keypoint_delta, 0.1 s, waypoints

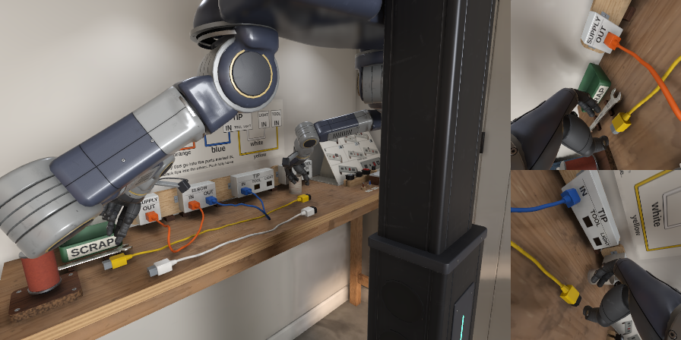R 158 287 1065, 37 88 28, -61 0 79, 44, tips 15 18 124, 23 76 125, 6 76 125, -10 40 66, -21 39 60. L -364 289 660, -37 88 -28, 60 0 -80, 44, tips 15 -17 124, 24 -76 125, 6 -76 125, -10 -40 66, -21 -39 59. Base. Camera 1250, -1 21 98, 100 6 0

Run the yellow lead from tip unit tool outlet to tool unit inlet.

R500509499497500504502500497t500500500i500500500m500500500r500501499l500500500 L500510499499499501499499501t500501500i500500500m500500500r500499499l501500500 B500500500
